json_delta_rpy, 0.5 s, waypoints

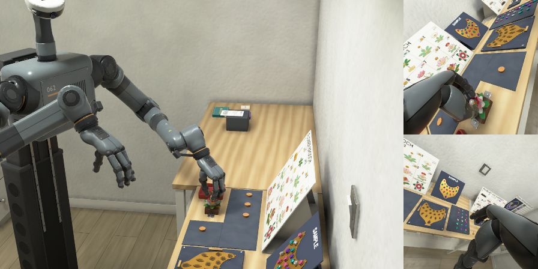R 539 -238 357, 0 0 -100, 100 0 0, 96, tips 17 -13 122, 29 106 123, 6 107 125, -18 107 121. L 545 243 67, -2 0 -100, -99 15 2, 19, tips 17 -29 124, 25 -65 125, 6 -65 125, -13 -41 66. Base. Camera 1413 -1120 967, -51 77 -38, 84 55 -2

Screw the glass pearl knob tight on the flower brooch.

{"right": {"position": {"x": 0.1, "y": 0.1, "z": -0.9}}, "left": {"position": {"x": 6.7, "y": 2.6, "z": 1.4}, "rotation": {"roll": 0.7, "pitch": -1.3, "yaw": 65.2}, "grip": 0.21, "thumb": {"thumb_x": 0.0, "thumb_y": -0.1, "thumb_z": 0.0}, "index": {"index_x": 0.1, "index_y": -0.7, "index_z": 0.1}, "middle": {"middle_x": 0.0, "middle_y": -0.7, "middle_z": -0.1}, "ring": {"ring_x": -0.1, "ring_y": 0.0, "ring_z": 0.1}}, "base": {"forward": 0.0, "left": 0.2, "turn_left": 0.0}}
